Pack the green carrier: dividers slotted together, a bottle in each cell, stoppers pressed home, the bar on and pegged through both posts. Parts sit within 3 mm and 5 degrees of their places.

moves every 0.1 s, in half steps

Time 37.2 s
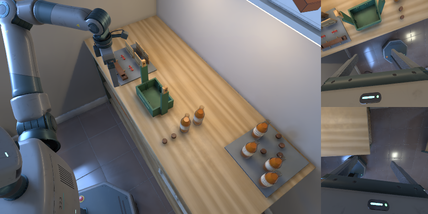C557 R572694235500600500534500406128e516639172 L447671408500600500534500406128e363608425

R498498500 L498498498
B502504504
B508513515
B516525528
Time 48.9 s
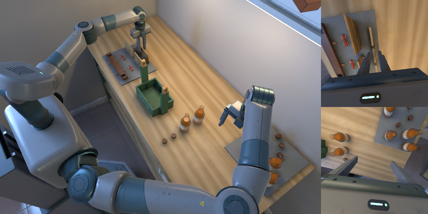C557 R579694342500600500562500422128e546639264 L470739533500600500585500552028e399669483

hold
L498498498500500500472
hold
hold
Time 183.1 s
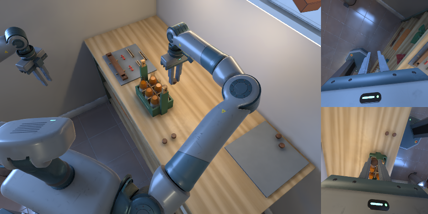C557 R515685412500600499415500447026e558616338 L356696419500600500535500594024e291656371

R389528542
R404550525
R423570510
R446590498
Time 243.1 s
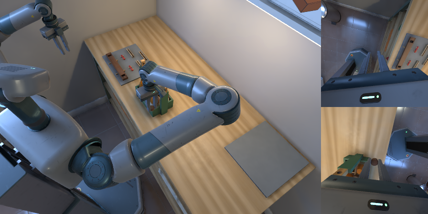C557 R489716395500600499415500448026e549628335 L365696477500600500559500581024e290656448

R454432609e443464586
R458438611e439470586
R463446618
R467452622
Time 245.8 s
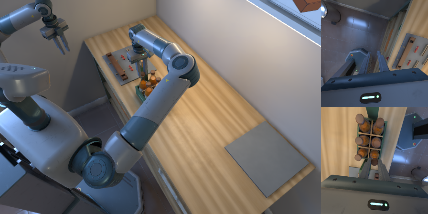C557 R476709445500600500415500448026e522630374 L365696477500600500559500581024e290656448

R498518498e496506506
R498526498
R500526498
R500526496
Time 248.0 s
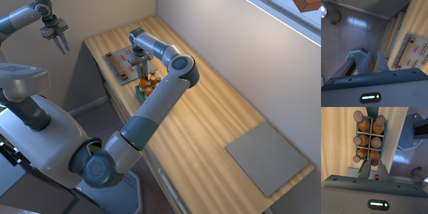C557 R476714445500600500415500448026e522632374 L365696477500600500559500581024e290656448

hold
hold
hold
R500500496 L520508502500502500538
R500506498 L541520509
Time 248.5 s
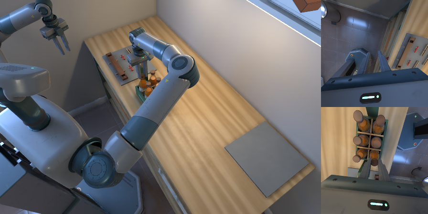C557 R476714445500600500415500448026e522632374 L365697477500600500559500581044e290656448

R502510498 L571534517500508500500
R502512498 L590544525500512500500
L602552528500516500500
R500500496500500500516 L606554528502516500500
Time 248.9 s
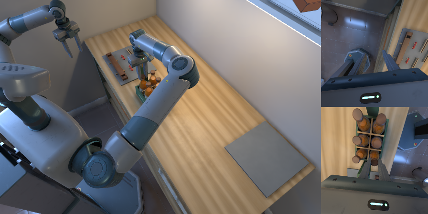C557 R476716445500600500415500448026e522633375 L379704482500600499564501577062e301657456

L608556528502518498500
R500496496 L608556530502518498500e595510547
R500476498 L608558530502518498500
R500450496 L608558530502518498500
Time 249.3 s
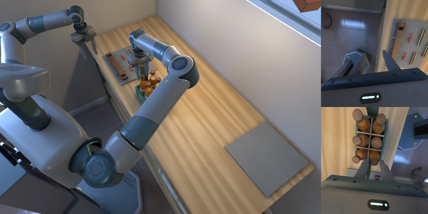C557 R476715445500600500415500448042e522632375 L397714487500600499571501570062e317659465

R509430485502496500500 L608558530502518498500
R521422467500494500500 L606560528502518498500
R540426443500490500500 L604564528502520498500
R558430420500488502500 L600570526502520500500
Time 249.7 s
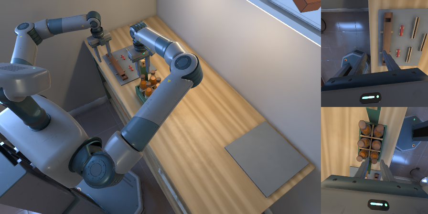C557 R479703441500600500416500445042e525626369 L415725493500600499579501562062e334663470

R573440405500488500500e567468409 L588576525502520500500
R580448396500488500500e567474403 L573580520502518498500
R580456392498488500500e566482399 L545572511502512498500
R579464390498488500500e566492393 L520560505
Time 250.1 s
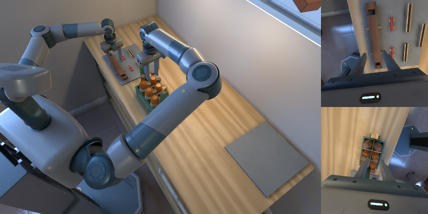C557 R492694425500600501421501439042e537621352 L429738497499600499585501553062e347669472

R581472388498488500500e565500389 L506536500
R585480386498488500500e561508384
R587488386498488500500e557516382
R587496386498488500500e551522381 L500500498
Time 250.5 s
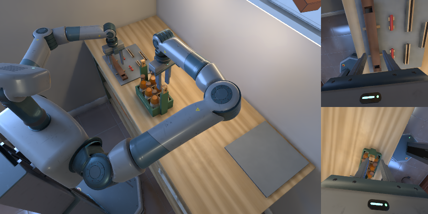C557 R506690406500600501425501434042e548621331 L429743497500600500585500552062e348671472

R585502386498488500500
R585504388498488500500
R583506386498488500500
R583508388498488500500e527540376
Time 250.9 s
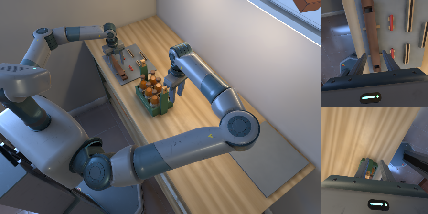C557 R521691388500600501430501428042e556626309 L430743497500600500585500553062e348671472

R583510388498490500500e519540375
R583510388498490500500e513544377
R583510388498490500500e507548378
R583510388498488500500e501550382
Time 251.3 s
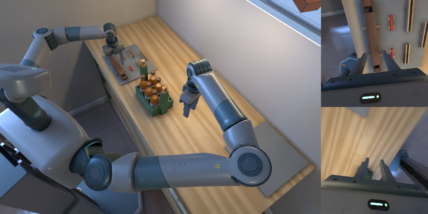C557 R536693369499600501435500424042e559634286 L430743497500600500585500553062e348671472

R585510388498488500500e495552385 L498498498
R583510388498490498500e488550391
R580510392498492498500
R576510397498494498500
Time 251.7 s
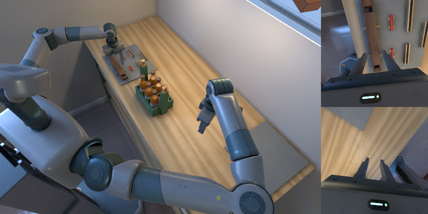C557 R551695350500600501440500420042e557643266 L430743497500600500585500553062e348671472

R563508414
R547506435
R527502462
hold
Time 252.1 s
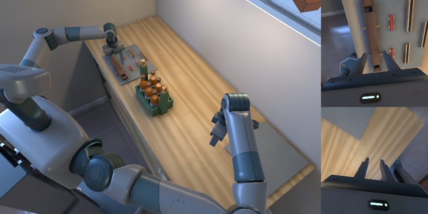C557 R559696338499600500441500419042e554649255 L430743497500600500585500553062e348671472

R502498494
R498498498500500500500
hold
hold
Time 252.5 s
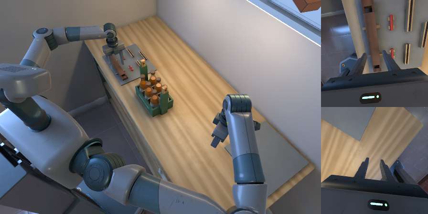C557 R561696337500600500441500419042e554650254 L430743497500600500585500553062e348671472

L498520502500502500500
L498540504
L496556504
L498554502
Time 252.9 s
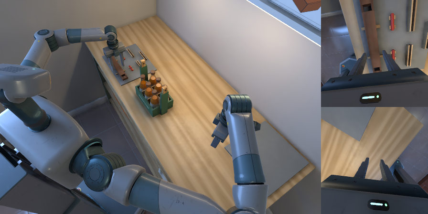C557 R561696337500600500441500419042e554650254 L430748497500600500586500552062e348674472

L498538500500500498500
hold
hold
hold
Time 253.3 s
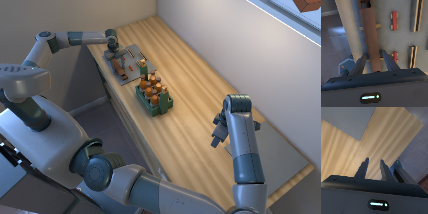C557 R561696337500600500441500419042e554650254 L430753498500600500586500552062e348676472

hold
L496498500500500500460
L496498500500500500460
L498498500500500500460
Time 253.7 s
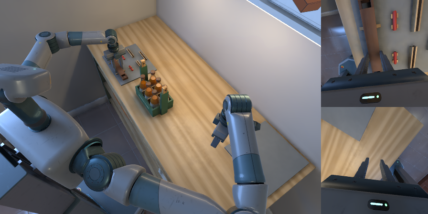C557 R561696337500600500441500419042e554650254 L429753498500600500586500552039e348676472

L498498498500500500490
L498498498500500500490
L498498498500500500490
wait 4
L498474500
L500446496
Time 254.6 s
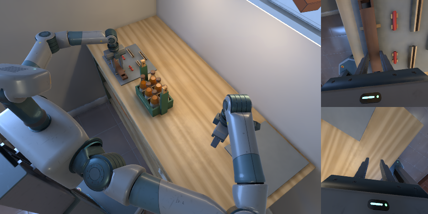C557 R561696337500600500441500419042e554650254 L430752498500600500586500552039e348676472

L509416483
L519400463
L531396440e524448506
L542398423
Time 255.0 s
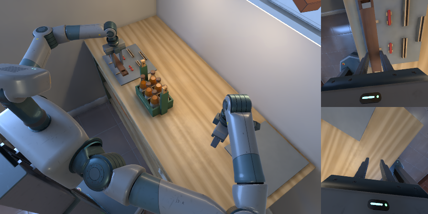C557 R561696337500600500441500419042e554650254 L433736491500600500585499552039e349669473

L549404411
L553408406
L555412404
L560414402
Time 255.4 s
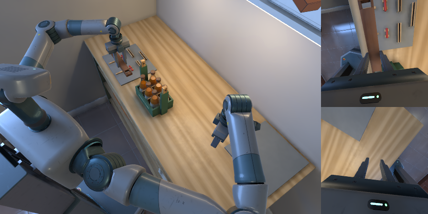C557 R561696337500600500441500419042e554650254 L443720475500600500585500552039e357661473

L562416402
L564420400
L567422403
L573424405
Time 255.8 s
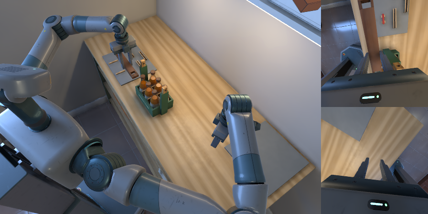C557 R561696337500600500441500419042e554650254 L455707459500600500585500552039e370654472

L579428410
L585430412e609450470
L591434417e607446464
L596438421e606428454
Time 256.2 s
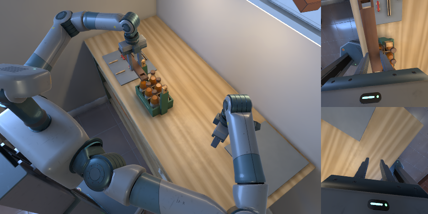C557 R561696337500600500441500419042e554650254 L470695444500600500586500552039e388646468

L602442425e606430446
L606448428
L603462434
L595480443
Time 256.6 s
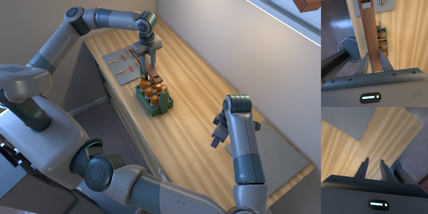C557 R561696337500600500441500419042e554650254 L486688433499600500586501552039e406635458

L571504457
L546526471
L519540485
L504540496
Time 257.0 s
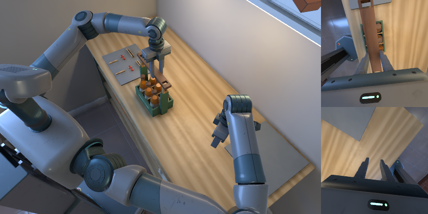C557 R561696337500600500441500419042e554649255 L497692427500600500586500552039e416637453

L498528500
hold
hold
hold
